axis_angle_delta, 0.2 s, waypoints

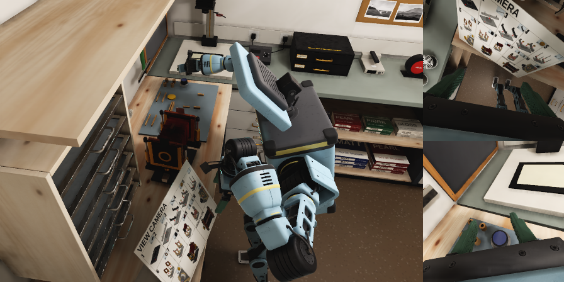R 466 -873 144, 29 -80 -53, -94 -34 0, 62. L 317 289 353, 26 0 -97, 0 -100 0, 110. Base. Camera 389 923 1175, -5 -73 -68, -100 4 3

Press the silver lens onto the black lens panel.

right position: 0.0 0.1 -4.0; rotation: 0.15 0.00 0.99 0.4
base: 0.0 0.0 0.0
